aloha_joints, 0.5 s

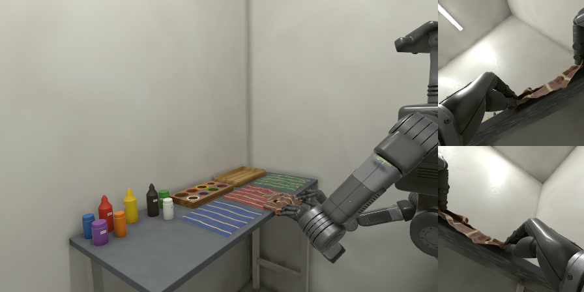R joints 2 13 -33 77 28 51 -18, 479 -86 -1, 96 26 -11, 11 3 99, 0, tips 15 43 125, 22 49 125, 4 49 126, -12 47 122, -27 49 109. L joints 37 26 -102 81 -84 -99 126, 454 98 0, 99 -1 -11, -11 1 -99, 0, tips 13 -43 125, 22 -50 126, 6 -49 127, -12 -47 121, -27 -49 110. Torso joints 323. Base. Camera -100 1028 448, 70 -70 -16, -71 -70 -3
[0.649, 0.445, -1.787, 1.408, -1.470, -1.720, 2.198, 0.00, 0.013, -0.043, 0.125, 0.022, -0.050, 0.126, 0.006, -0.049, 0.127, -0.012, -0.047, 0.121, -0.027, -0.049, 0.110, 0.040, 0.235, -0.578, 1.350, 0.497, 0.897, -0.306, 0.00, 0.015, 0.043, 0.125, 0.022, 0.049, 0.125, 0.004, 0.049, 0.126, -0.012, 0.047, 0.122, -0.027, 0.049, 0.109, 0.323, 0.000, 0.000, 0.000]

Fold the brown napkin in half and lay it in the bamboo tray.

[0.710, 0.555, -1.742, 1.681, -1.339, -1.601, 2.042, 0.00, 0.020, -0.081, 0.106, 0.018, -0.029, 0.116, 0.005, -0.037, 0.120, -0.012, -0.046, 0.121, -0.027, -0.049, 0.110, -0.030, 0.239, -0.479, 1.625, 0.575, 0.552, -0.421, 0.00, 0.020, 0.079, 0.106, 0.018, 0.031, 0.116, 0.005, 0.039, 0.120, -0.012, 0.046, 0.122, -0.027, 0.049, 0.109, 0.323, 0.000, 0.000, 0.000]
